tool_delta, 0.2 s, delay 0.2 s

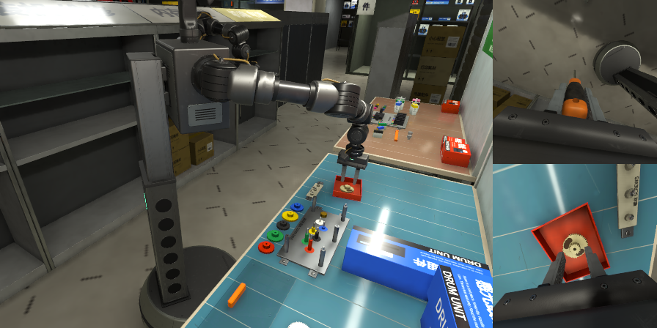R 438 609 1074, 0 100 0, -86 0 51, 38. L -25 370 1599, 0 100 0, -35 0 -94, 33. Base. Camera 661, 1 45 89, 100 -2 0

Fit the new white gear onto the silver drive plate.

R501500499 L501500500500500500469 B474501439
